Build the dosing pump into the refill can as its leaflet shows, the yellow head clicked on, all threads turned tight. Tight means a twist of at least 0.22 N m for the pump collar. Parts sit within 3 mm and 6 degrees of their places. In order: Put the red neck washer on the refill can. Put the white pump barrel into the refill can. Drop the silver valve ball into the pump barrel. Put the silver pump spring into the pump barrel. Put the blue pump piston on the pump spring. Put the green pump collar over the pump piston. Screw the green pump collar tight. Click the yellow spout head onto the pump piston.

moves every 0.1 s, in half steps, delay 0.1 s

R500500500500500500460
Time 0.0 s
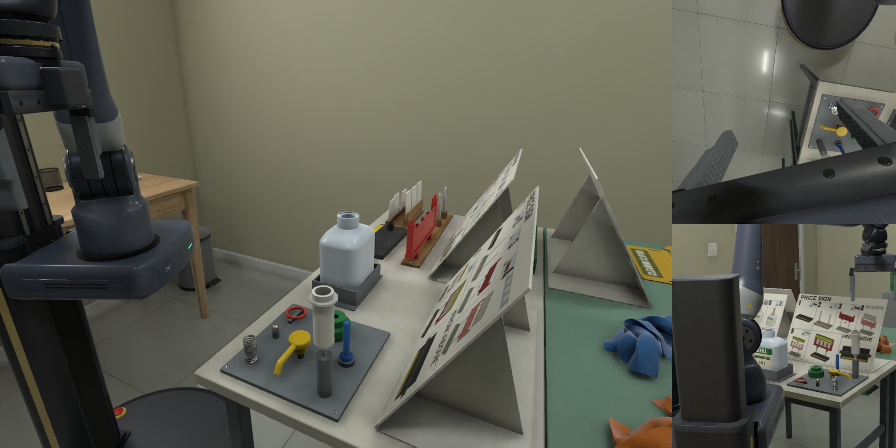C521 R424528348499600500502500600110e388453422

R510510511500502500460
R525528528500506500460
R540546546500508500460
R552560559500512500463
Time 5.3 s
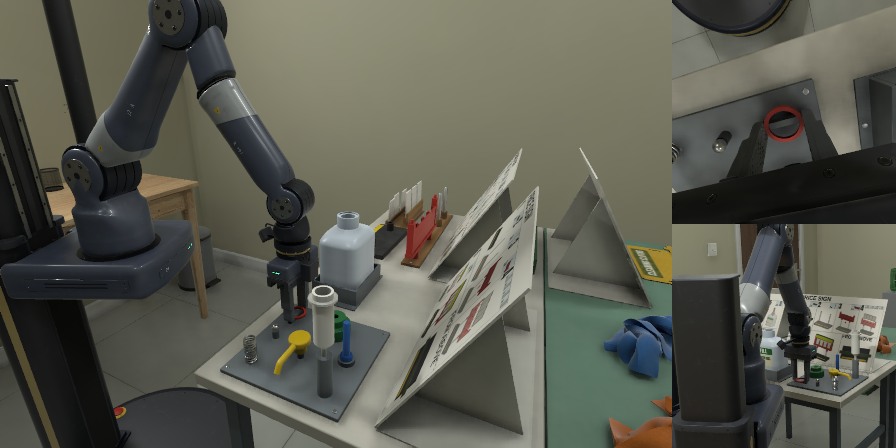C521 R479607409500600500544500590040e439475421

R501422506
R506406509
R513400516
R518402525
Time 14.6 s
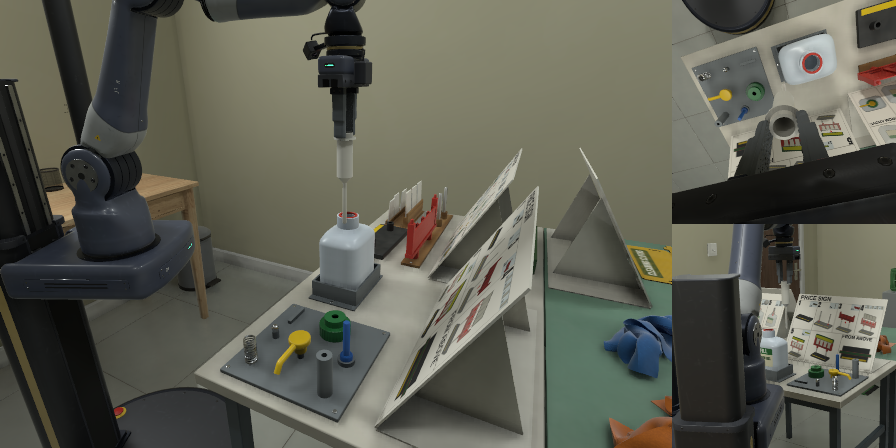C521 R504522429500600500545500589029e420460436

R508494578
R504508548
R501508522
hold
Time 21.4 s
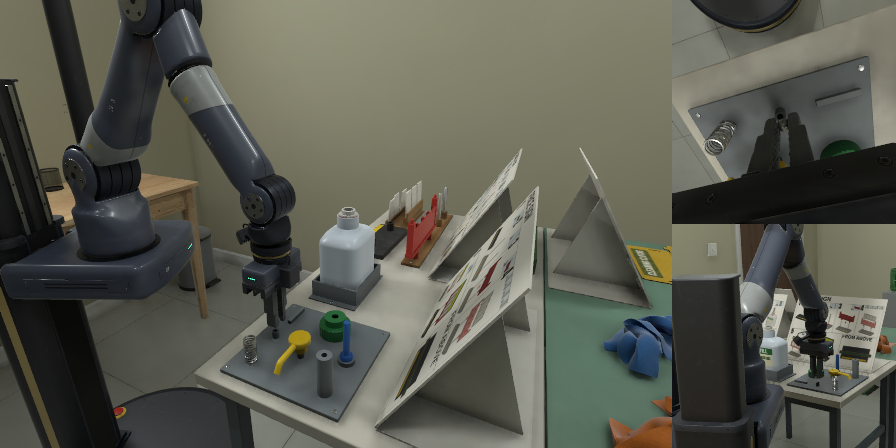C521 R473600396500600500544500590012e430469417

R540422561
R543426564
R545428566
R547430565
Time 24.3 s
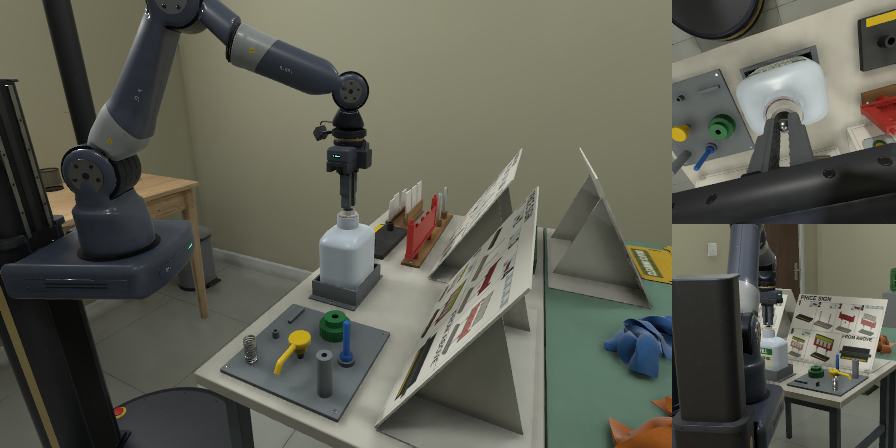C521 R506564442500600500545500590012e431467440

hold
R498498498
hold
hold
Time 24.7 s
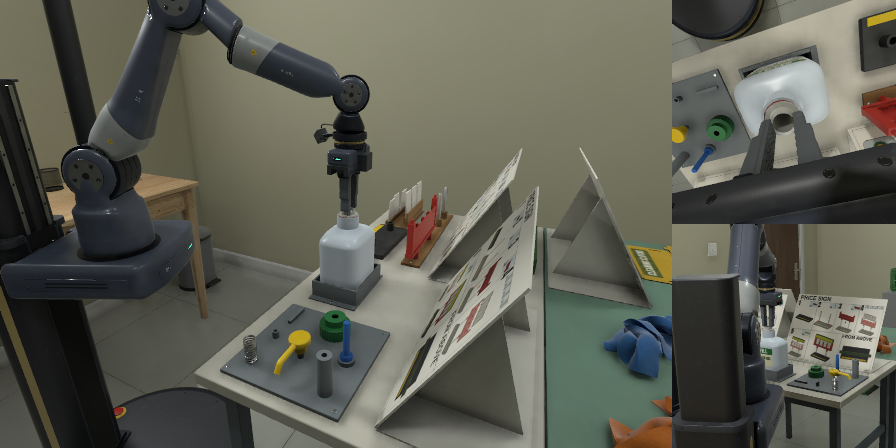C521 R506565442500600500545500590022e431467440

hold
R490480489
R482464477500500500512
R466476451
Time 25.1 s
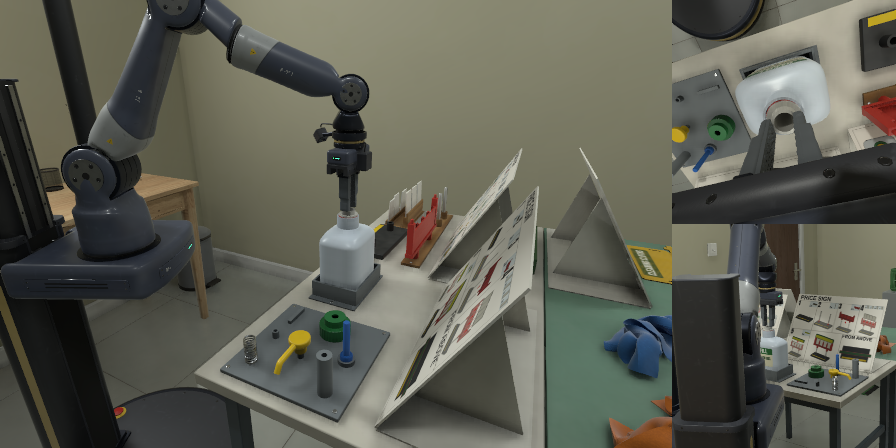C521 R505562440500600500545500590023e429465439

R452502427
R444522414
R442532416
R445540420
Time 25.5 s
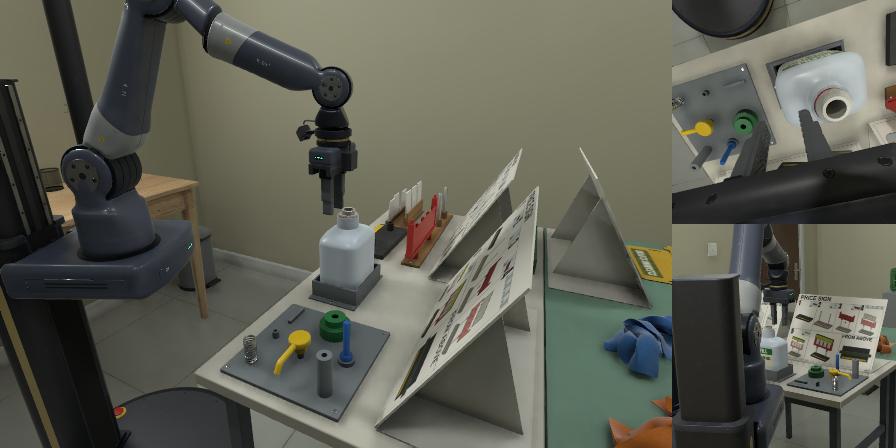C521 R495564425500600500545500590034e422462433

R447544423
R447546423
R447548421
R447550421
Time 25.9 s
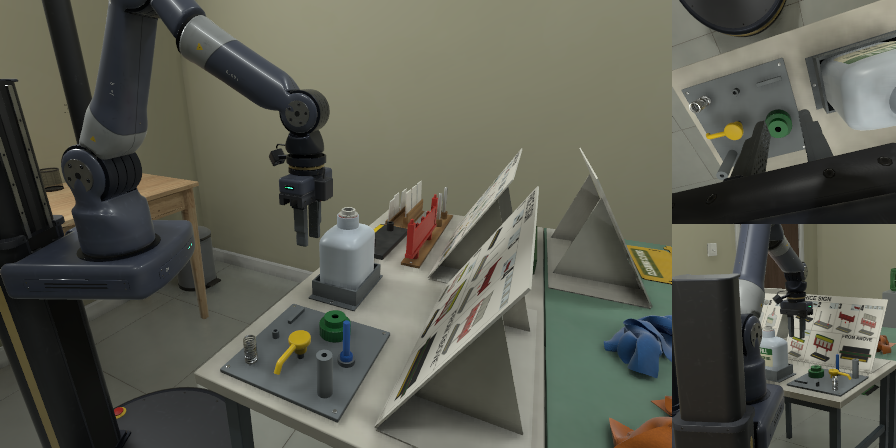C521 R485572410499600500544500590034e421461428

R450550425
R450550425
R450550425
R450550427
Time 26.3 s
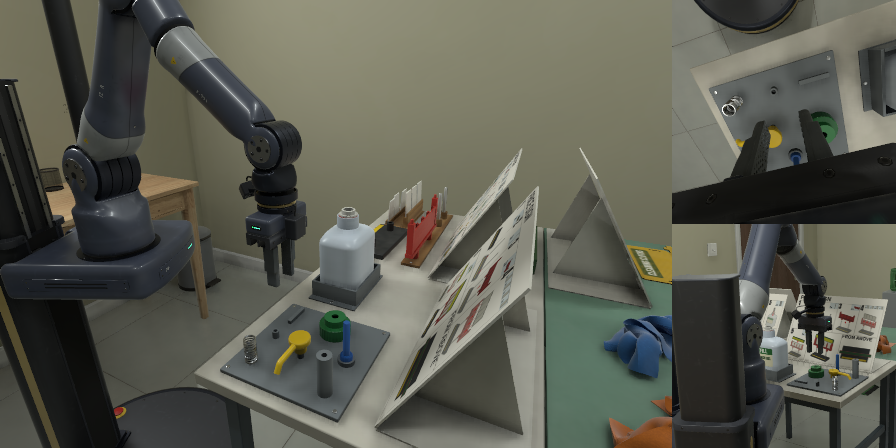C521 R472585391499600501544500590034e422465416

R453552431
R464544449498500498500
R477532467
R490516485
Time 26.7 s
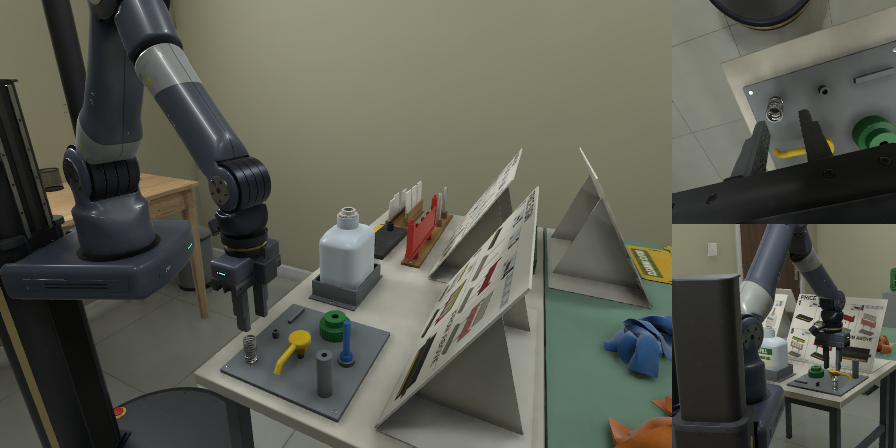C521 R464594379500600500544500590034e423468408

hold
hold
R498498500
R498500500
R500512502
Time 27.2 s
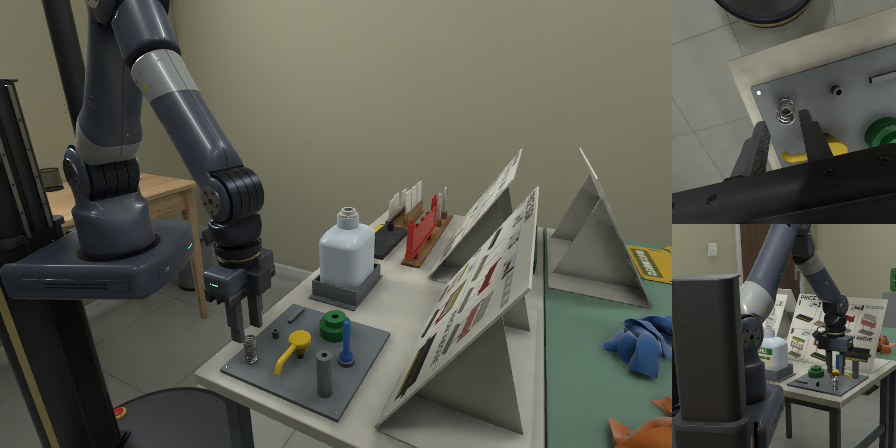C521 R463596377500600500544500590034e424469407

R501524504
R501530504
R500524502
R500512500
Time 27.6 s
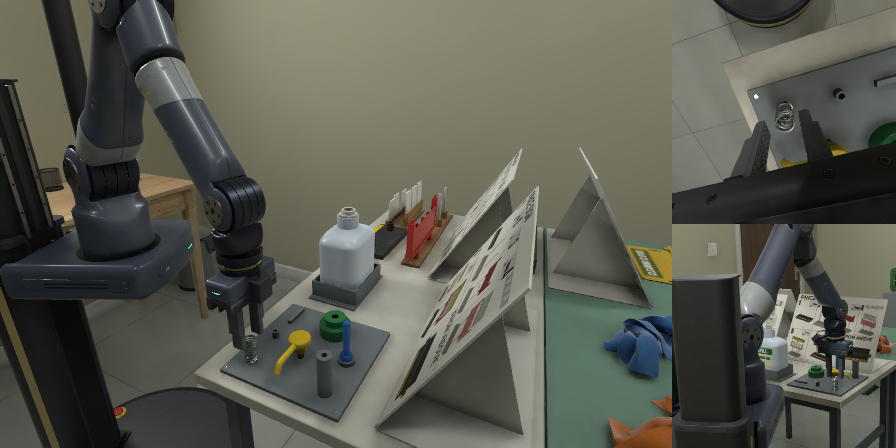C521 R463601378500600500544500590034e427472405

hold
R498500500
R498500500500500500466
hold
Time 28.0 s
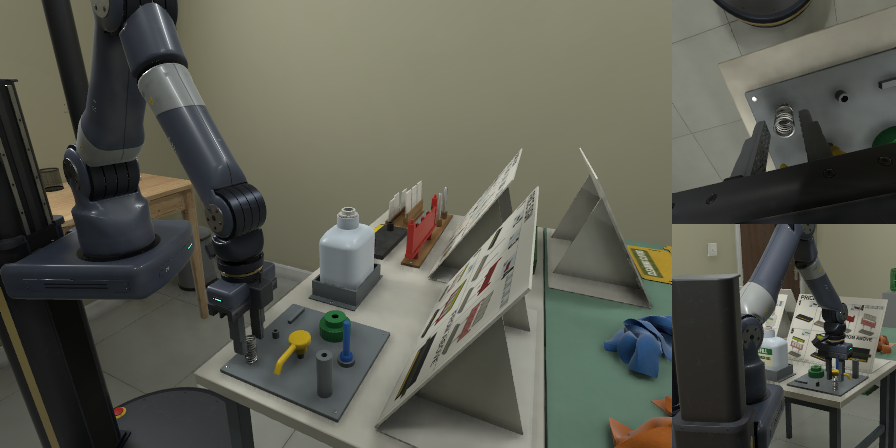C521 R463602378500600500544500590034e427472404

hold
hold
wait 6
R500498502
hold
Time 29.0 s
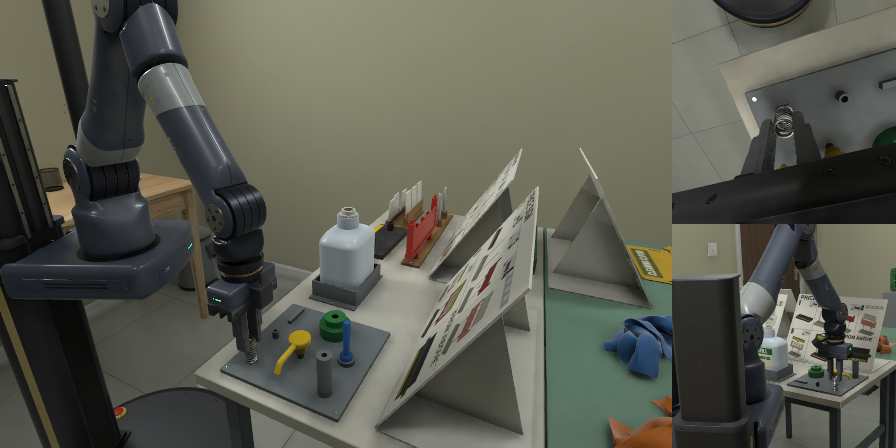C521 R463602378500600500544500590020e427472404

hold
hold
R501472504
R506444509
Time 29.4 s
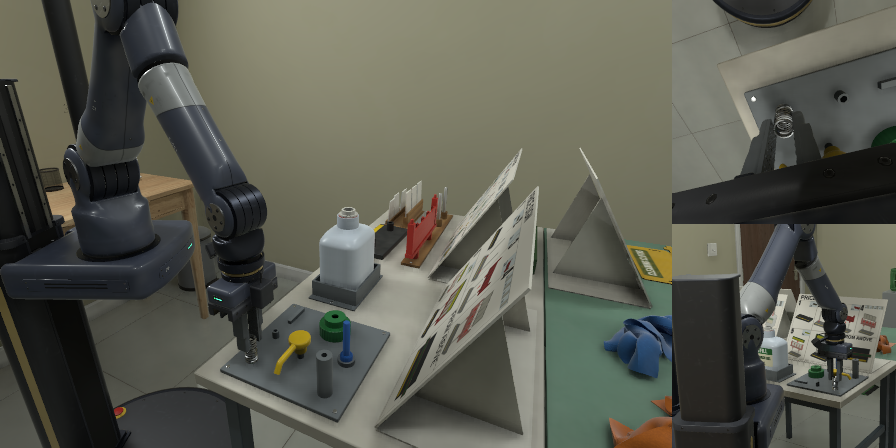C521 R463602378500600500544500590020e427472405

R521426533
R535424557
R546426572
R549430577
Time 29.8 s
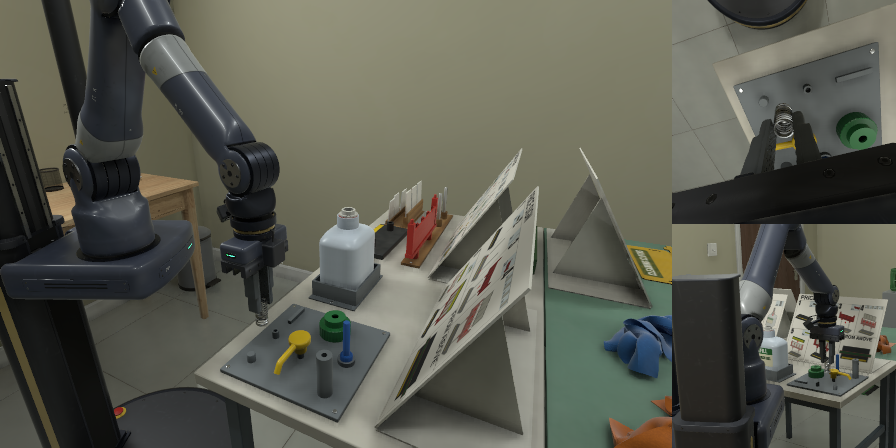C521 R471584389500600499544501590020e421464417

R551434577502500500500
R551436577
R553438579
R553440581
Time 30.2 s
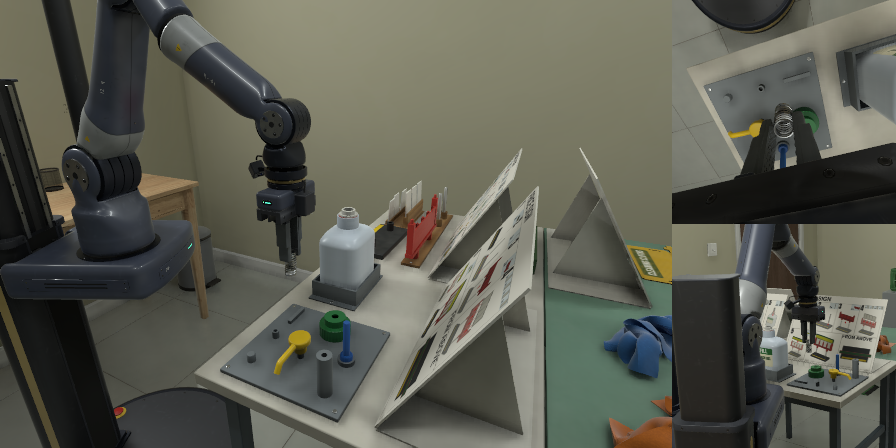C521 R480572403500600499544501590020e419461424

R551442579
R551442581
R554444583
R556448584
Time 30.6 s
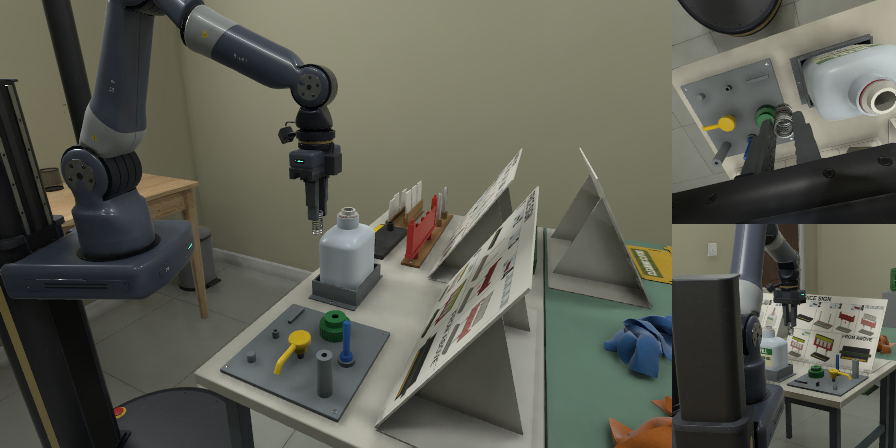C521 R493558423500600499545501590020e419460434

R556458584
R554470583
R540494562
R524518537
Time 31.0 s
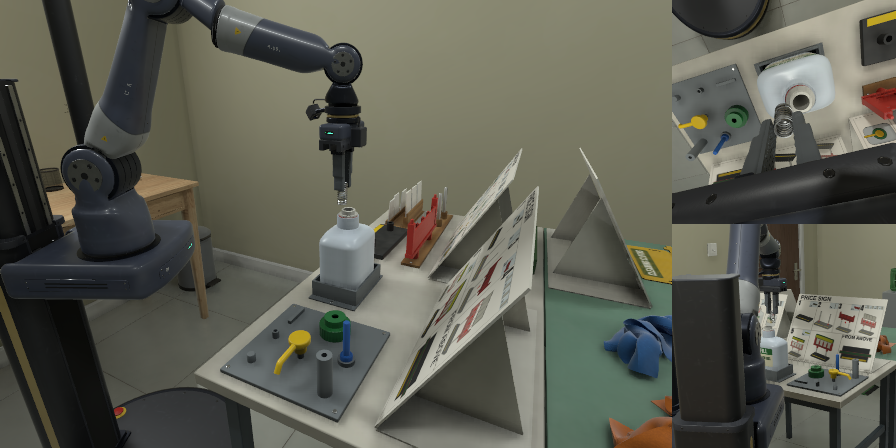C521 R505552440500600499544501590020e426463440

R508518515
hold
hold
hold
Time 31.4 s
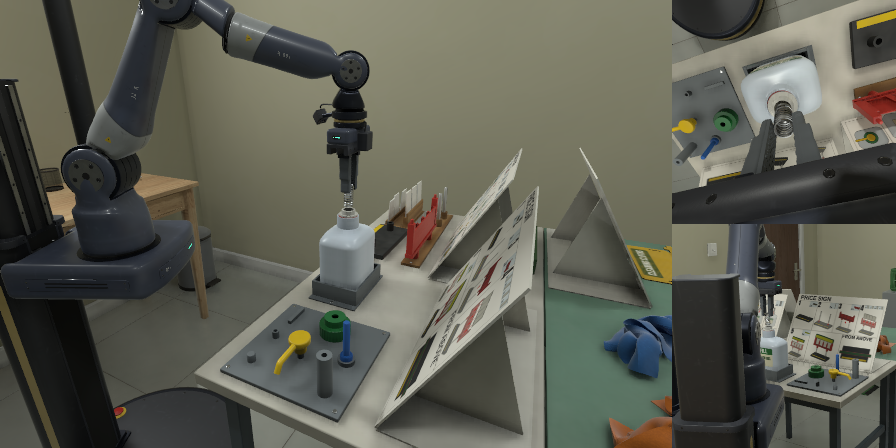C521 R506554442500600500545500590020e427464440

hold
hold
hold
R497498496
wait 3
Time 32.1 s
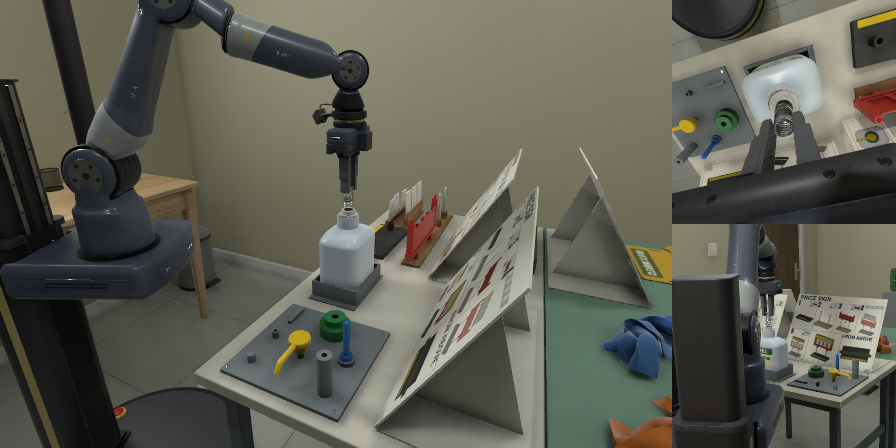C521 R506554442500600500545500590020e427464440

R500506500
R500514500
R498514500
R498510500
R498506498
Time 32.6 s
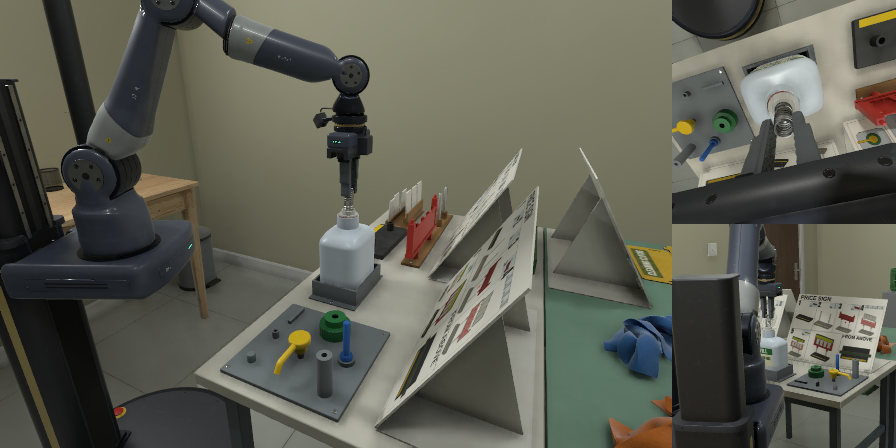C521 R506557442500600500544500590020e428465440

hold
hold
hold
R498516500
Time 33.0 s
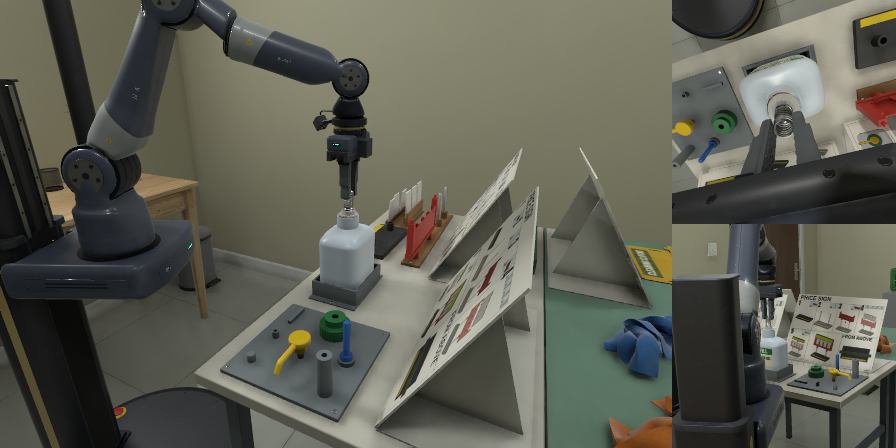C521 R506558442500600500544500590020e429465440

R498534500
R500536500
R498524498500500500510
R498510498500500500509
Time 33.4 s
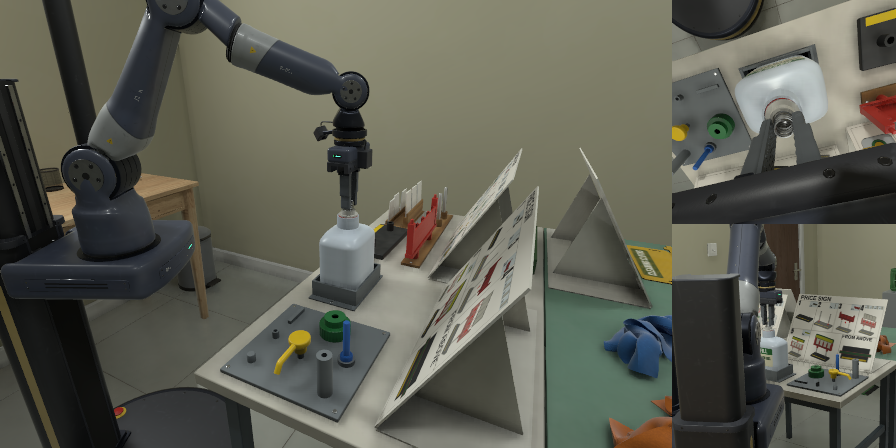C521 R506564442500600500544500590025e431467440

R498502498
hold
hold
hold
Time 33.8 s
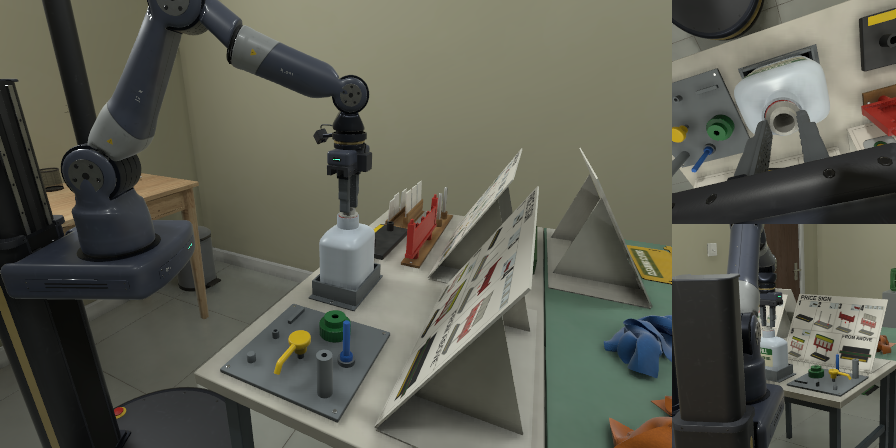C521 R506565442500600500544500590029e431467440

R498478490
R498460476500500500496
R495470444
R493496416
